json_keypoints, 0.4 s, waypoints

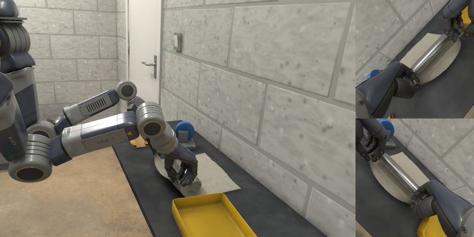R 518 -86 53, -5 5 -100, 96 28 -3, 2, tips 17 43 122, 20 61 125, 4 60 125, -12 55 122, -27 57 109. L 517 113 51, -5 -5 -100, -96 26 3, 0, tips 18 -42 123, 23 -57 125, 3 -55 125, -12 -51 122, -27 -53 109. Base. Camera 257 -754 483, 34 88 -32, 94 -34 5
{"right": {"points": [524.2, -92.5, 173.0, 507.4, -89.3, 53.7, 528.8, -83.1, 53.0], "thumb": [16.5, 43.2, 121.6], "index": [20.4, 60.6, 124.8], "middle": [4.0, 60.5, 124.9], "ring": [-12.3, 54.9, 121.9], "little": [-27.0, 57.0, 109.4]}, "left": {"points": [523.3, 119.6, 171.2, 507.8, 116.1, 51.8, 527.1, 110.9, 51.1], "thumb": [18.0, -42.1, 122.8], "index": [23.2, -57.2, 125.5], "middle": [3.3, -55.3, 124.8], "ring": [-12.2, -50.9, 121.5], "little": [-27.2, -52.8, 108.8]}, "base": [0.0, 0.0, 0.000]}

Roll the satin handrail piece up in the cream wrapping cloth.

{"right": {"points": [588.0, -102.1, 188.0, 550.2, -90.0, 74.3, 569.3, -86.1, 70.1], "thumb": [18.7, 64.6, 110.9], "index": [20.1, 45.1, 119.0], "middle": [4.5, 53.1, 121.6], "ring": [-12.3, 55.7, 121.9], "little": [-27.1, 56.9, 109.4]}, "left": {"points": [586.6, 131.3, 185.8, 549.5, 117.6, 72.1, 568.8, 114.1, 68.0], "thumb": [18.7, -67.7, 109.7], "index": [19.9, -40.5, 118.3], "middle": [4.0, -48.6, 121.7], "ring": [-12.2, -50.8, 121.5], "little": [-27.1, -53.5, 108.8]}}
